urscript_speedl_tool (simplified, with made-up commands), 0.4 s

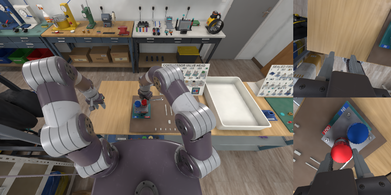R -10 692 450, 0 100 0, -80 0 60, 49. L -317 646 373, 0 100 2, 100 0 4, 37. Base. Head 0 55. Camera 861, 0 82 57, 100 0 0

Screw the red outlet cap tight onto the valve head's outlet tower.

right: speedl(in_tool([0.000, 0.003, 0.014, 0.02, 0.02, 0.00]), a=5)
right: rq_move(147)
left: speedl(in_tool([-0.001, 0.000, 0.000, 0.00, 0.00, 0.00]), a=5)
left: rq_move(154)
set_base([0.000, 0.000, 0.000])
set_head([0.00, 0.00])
